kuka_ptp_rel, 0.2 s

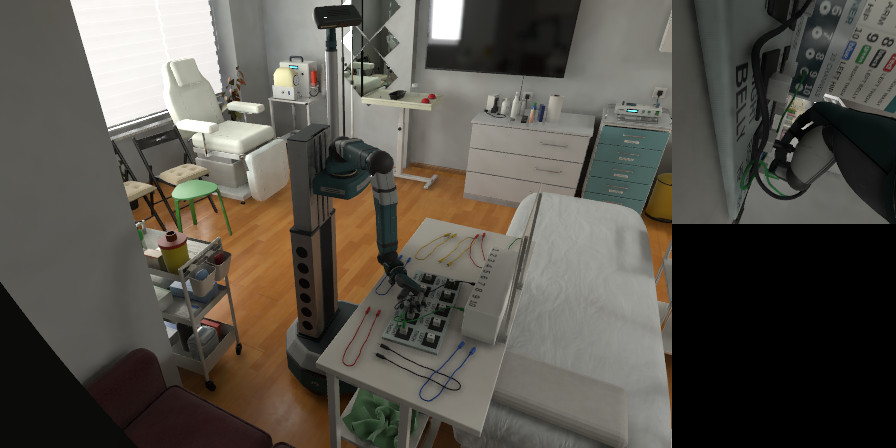R joints 43 74 98 -66 -66, 508 -459 898, 13 -88 -46, 99 7 15, 1, tips 19 35 106, 19 58 108, 6 45 63. Torso joints 798. Base. Camera 769 -1611 1915, -37 79 -49, 91 41 -3

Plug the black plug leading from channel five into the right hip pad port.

GRIP(0.0)
SET_thumb({thumb_x 0.0, thumb_y -3.5, thumb_z 1.4})
SET_index({index_x -0.7, index_y 4.3, index_z 2.2})
